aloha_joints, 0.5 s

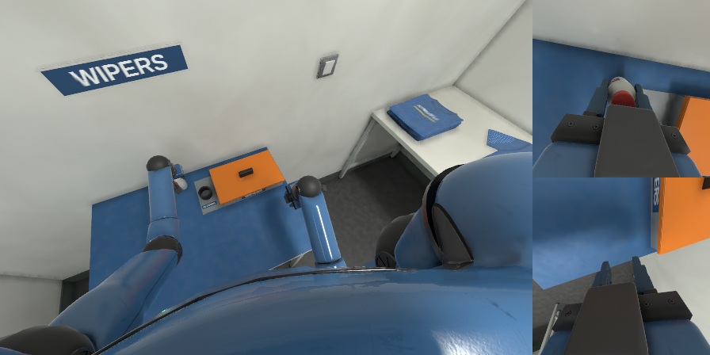R joints 2 -13 124 3 -93 -99, 411 -214 113, 31 4 -95, 94 13 31, 40. L joints 3 26 69 -2 -73 5, 673 250 76, 37 5 -93, 13 -99 0, 44. Torso joints 742. Base. Head -16 58. Camera 97 -19 853, 51 -14 -85, -27 -96 0
[0.045, 0.448, 1.202, -0.035, -1.266, 0.085, 0.47, 0.031, -0.231, 2.173, 0.053, -1.629, -1.731, 0.42, 0.742, 0.000, 0.000, 0.000, -0.276, 1.014]

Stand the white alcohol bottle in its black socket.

[-0.058, 0.345, 1.512, -0.072, -1.477, 0.176, 0.36, 0.032, -0.232, 2.173, 0.053, -1.629, -1.731, 0.42, 0.742, 0.000, 0.000, 0.000, -0.274, 1.012]
